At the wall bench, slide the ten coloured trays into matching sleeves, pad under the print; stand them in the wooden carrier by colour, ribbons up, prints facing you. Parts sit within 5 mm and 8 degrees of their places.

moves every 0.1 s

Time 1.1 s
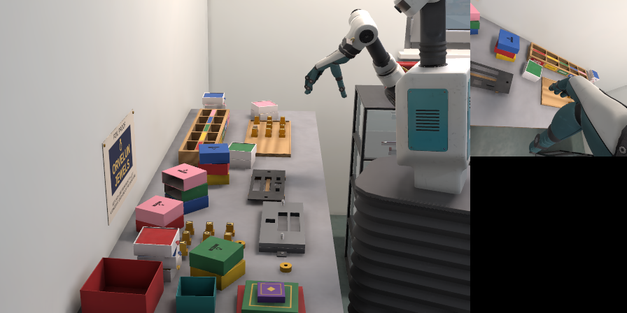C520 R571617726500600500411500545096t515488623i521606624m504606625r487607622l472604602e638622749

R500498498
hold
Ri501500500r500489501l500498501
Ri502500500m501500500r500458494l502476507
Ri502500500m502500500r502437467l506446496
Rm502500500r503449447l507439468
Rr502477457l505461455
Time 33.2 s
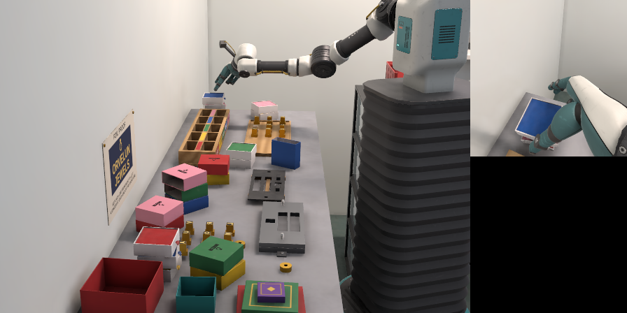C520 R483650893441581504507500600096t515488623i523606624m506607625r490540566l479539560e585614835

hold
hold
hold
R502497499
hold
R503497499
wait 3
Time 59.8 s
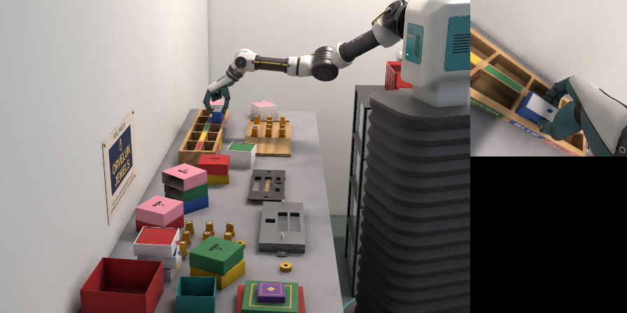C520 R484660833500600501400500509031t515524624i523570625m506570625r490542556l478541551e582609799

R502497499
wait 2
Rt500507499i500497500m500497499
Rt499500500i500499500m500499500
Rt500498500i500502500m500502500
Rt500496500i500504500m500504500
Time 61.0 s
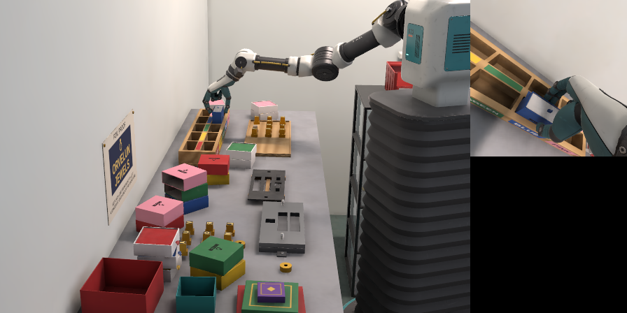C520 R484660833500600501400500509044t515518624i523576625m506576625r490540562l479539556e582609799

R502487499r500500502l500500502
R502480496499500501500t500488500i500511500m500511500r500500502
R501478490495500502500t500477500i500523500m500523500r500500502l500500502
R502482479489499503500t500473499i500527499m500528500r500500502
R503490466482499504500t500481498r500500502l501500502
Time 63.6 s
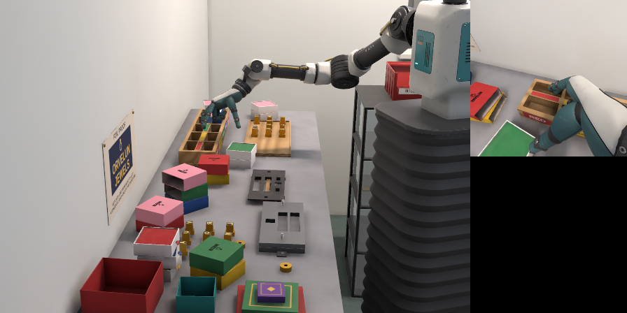C520 R488654759496581441400500507096t515488623i523605625m506606625r490540566l479539559e594611773

B522562500
B521560499
B519555499
B517549500
B515541500
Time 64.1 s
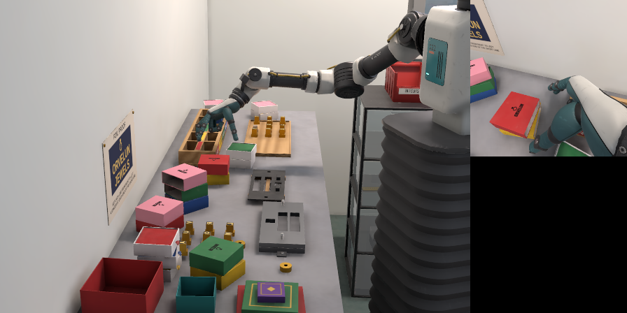C520 R485654727496581442400500507096t515488623i523605625m506606625r490540566l479539559e592611741

B511532500
B507522500
B503511500
hold
hold
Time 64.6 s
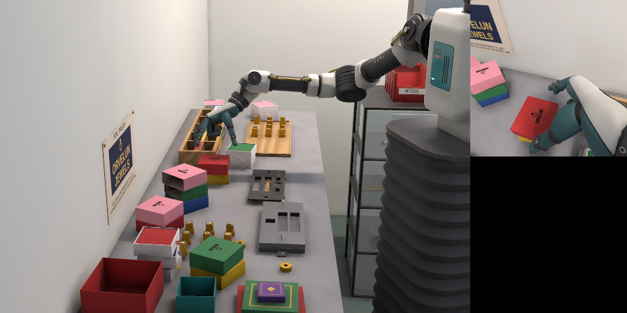C520 R485654716496581441400500507096t515488623i523605625m506606625r490540566l479539559e591611730

hold
hold
R501497495
hold
hold
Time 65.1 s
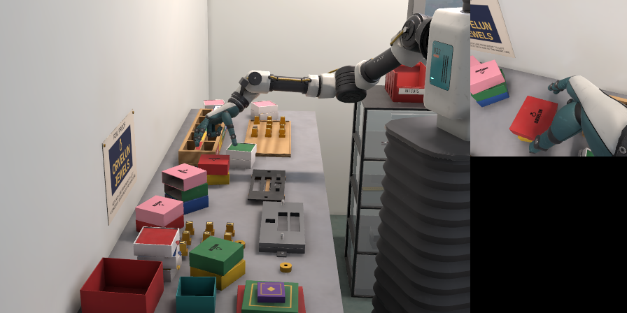C520 R485654716496581441400500507096t515488623i523605625m506606625r490540566l479539559e591611730

hold
R500507501
R499515502500499500500
R499519501
R499519500
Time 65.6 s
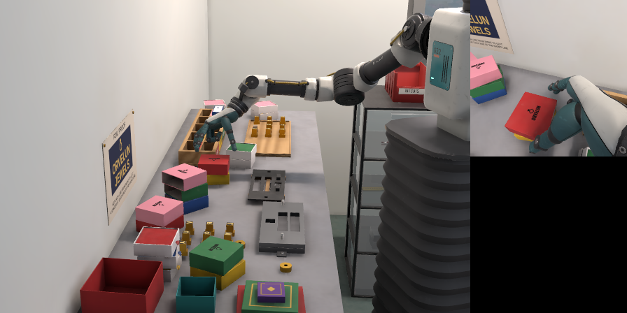C520 R484660717496581441400500506096t515488623i523605625m506606625r490540566l479539559e589613727

R500518499
R501514499
R502507499
hold
hold
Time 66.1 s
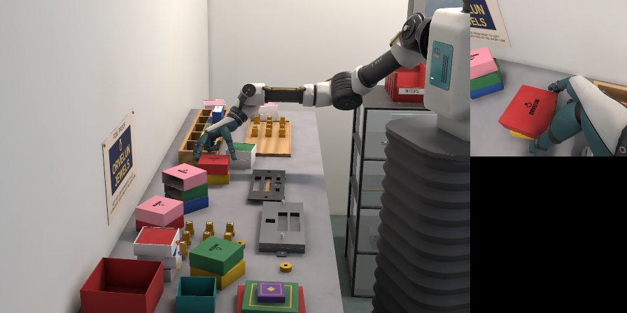C520 R484667717496581441400500506096t515488623i523605625m506606625r490540566l479539559e587615724

R501498499t500510502i500495501m500494500
Rm500489500
Rt500508501i500496500
Rt500500501i500504499m500495500
Rt500505501i500503499m500501500
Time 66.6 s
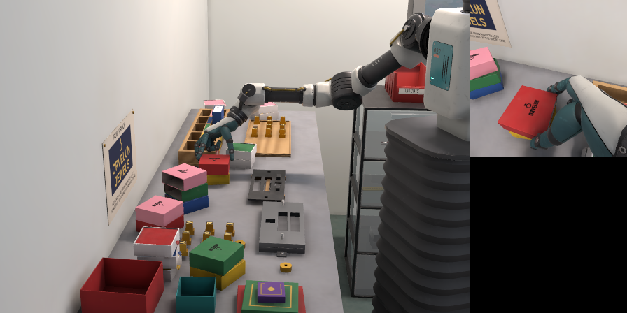C520 R484667717496581441400500506091t515493624i523600626m506597625r490540566l479539559e587615724

Rt501511502i501500500m500498500r500500498l500501498
Rt500517502i500495501m500494500r500500497l500500497
Ri500494502m500491501
Rm500490500r500500497l501500497
Ri499494501m500489500r500500497
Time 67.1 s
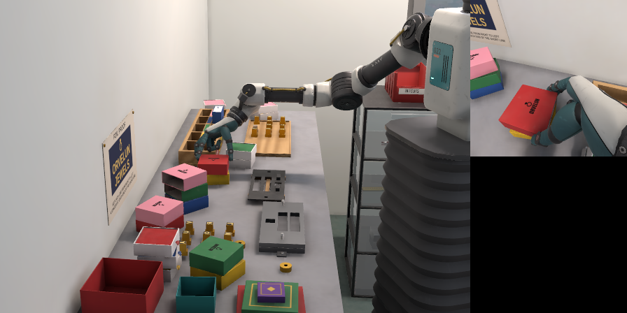C520 R484667717496581441400500506087t515498625i524601626m506599626r490540563l479539556e587615724

Rt500513501m500490500l501501498
Rr500500497l500500498
hold
Ri500496501r500501497l500500498
R501493499
R501485498
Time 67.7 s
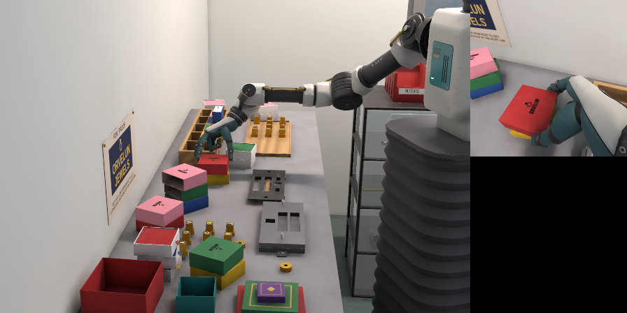C520 R484666717496581441400500506086t515498625i523600626m506598625r490541558l479540552e587615724

R503478494502496504500r499501498l500501499
R505476485504489511500
R506478476505483517500
R507481470507479521500r500502499l500501499
R507485468508477523500
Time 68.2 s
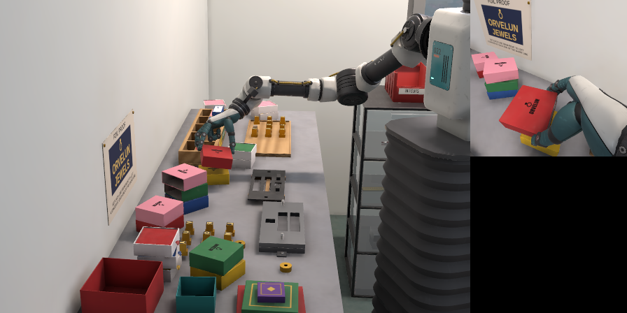C520 R486656709491584446403479484086t515498625i524600626m506598625r490542556l478541551e592613729

R508488466508475524500
R507489466508475524500
R508490466508476524500
R508491467508476524500
R508493467508475523500
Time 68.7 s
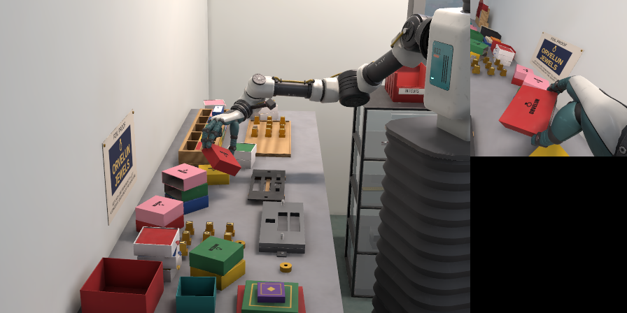C520 R489652692477585452436450442086t515498625i524600626m506598625r490543556l478541551e593615728

R507493467508475524500
R507494467508475524500
R508495468508476524500
R508495467508475524500
R508495467508475524500
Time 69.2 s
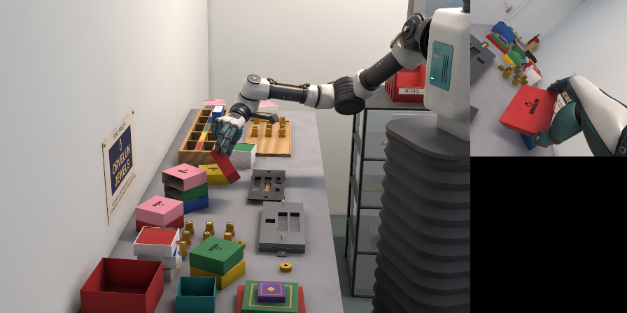C520 R492650676463579451492444417086t515498625i524600626m506598625r490543556l478541551e588619720

R507497468508476524500
R507498468508476524500
R507498468509476524500
R507499468509476524500
R508501468508475524500
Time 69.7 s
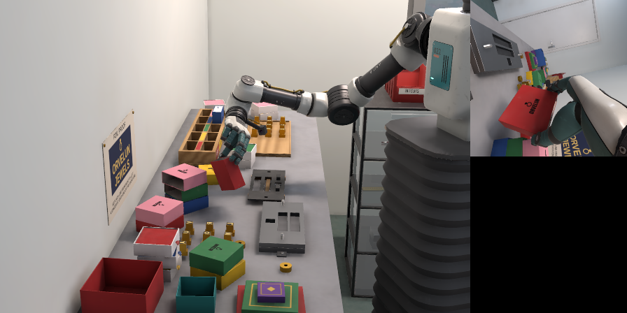C520 R494649659453568444548466419086t515498625i524600626m506598625r490543556l478541551e581623708

R507503469508476523500
R506505471508478521500
R505507476506482518500
R504510483504487512500
R503509490503492507500
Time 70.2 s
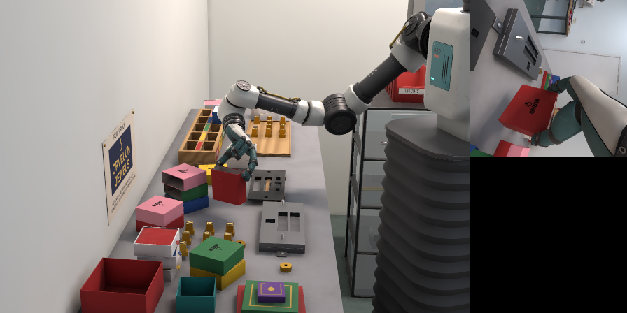C520 R497653645454559434580497441086t515498625i524600626m506598625r490543556l478541551e576626694

hold
hold
hold
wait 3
R501499500
hold
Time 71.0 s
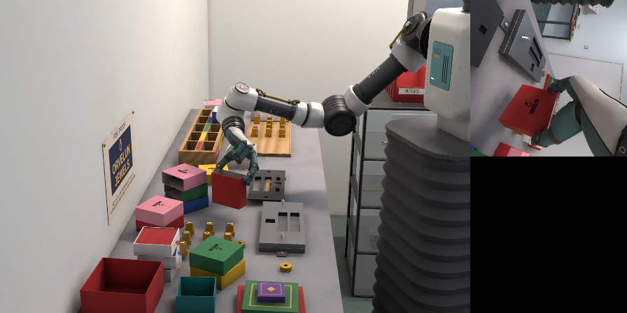C520 R497654644454559434582500443086t515498625i524600626m506598625r490543556l478541551e576626692

hold
R501498499
Rt499512501
R501502499500500501500
R501509500
R501515500499500501500
R501517500
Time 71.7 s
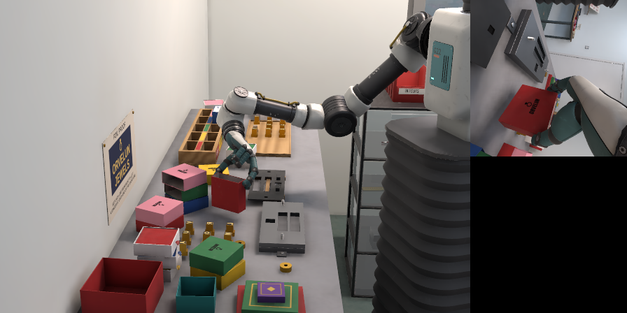C520 R497658645453558433582500443086t515498625i524600626m506598625r490543556l478541551e576626692

R501515500500500501500
R501511500
R501507499t500506501i500498501m500495500
Rt500501500i500499500m500499500
Rt500498500i500502500m500502500
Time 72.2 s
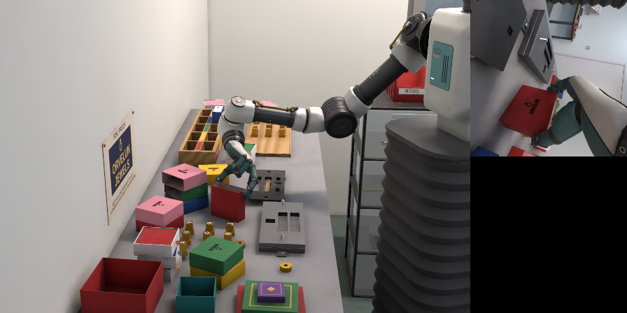C520 R497664645453558433582501443088t515497625i524601626m506599625r490543556l478541551e576627690

Rt500496500i500503499m500504500
Rt500493499i500505498m500508500r500499502l500499501
Rt500493498i500506498m500506500r500497503l501498505
Rt500496499r500499505l500499504
Ri500504499r500499503l500499503
